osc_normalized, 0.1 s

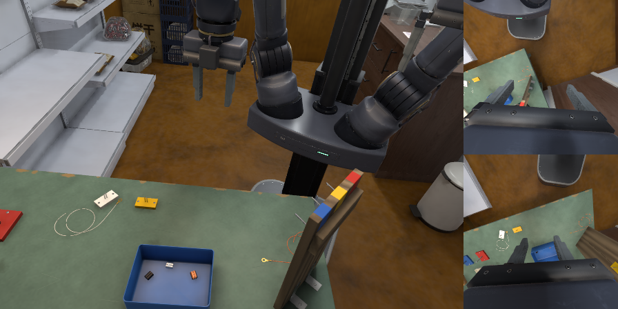R 499 -167 316, 2 2 -100, -21 98 1, 53. L 396 206 440, 0 0 -100, 0 100 0, 110. Base. Camera 976 101 634, -69 -31 -65, -47 88 8

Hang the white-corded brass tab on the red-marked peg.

[0.065, -0.088, -0.101, 0.005, -0.008, 0.058, 0.15, 0.000, 0.000, 0.000, 0.000, 0.000, 0.000, -1.00, 0.000, 0.000, 0.000]
